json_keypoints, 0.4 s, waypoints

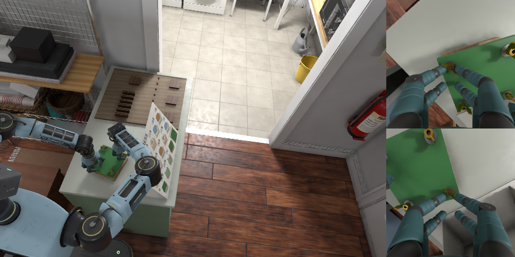R 523 -101 917, -1 1 -100, 90 -43 -1, 15, tips 18 -16 131, 19 16 131, -19 15 131, -19 -16 131. L 430 21 897, 0 0 -100, 90 -44 0, 15, tips 18 15 131, 19 -15 131, -19 -15 131, -19 15 131. Base. Camera -43 -489 2142, 56 5 -83, 22 -97 9
{"right": {"points": [523.5, -102.0, 1037.1, 507.0, -93.4, 917.3, 538.7, -108.6, 917.0], "thumb": [18.3, -15.8, 131.1], "index": [18.6, 15.5, 131.0], "middle": [-18.6, 15.4, 131.1], "ring": [-18.6, -15.6, 131.2]}, "left": {"points": [430.7, 20.6, 1017.0, 445.9, 13.3, 896.9, 414.6, 28.4, 897.1], "thumb": [18.4, 15.5, 131.0], "index": [18.6, -15.5, 131.1], "middle": [-18.6, -15.2, 131.1], "ring": [-18.6, 15.1, 131.1]}, "base": [0.0, 0.0, 0.000]}

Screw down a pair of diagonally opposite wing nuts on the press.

{"right": {"points": [533.6, -103.7, 1020.7, 515.8, -105.9, 900.7, 550.6, -100.3, 900.7], "index": [18.6, 14.9, 131.4], "middle": [-18.6, 14.7, 130.7], "ring": [-18.6, -15.1, 130.7]}, "left": {"points": [430.6, 20.7, 1017.0, 445.1, 13.7, 896.9, 415.2, 28.2, 897.1], "thumb": [18.3, 14.4, 130.8], "index": [18.6, -15.1, 130.5], "middle": [-18.6, -15.2, 130.7], "ring": [-18.6, 15.0, 130.8]}, "base": [0.0, 0.1, 0.000]}
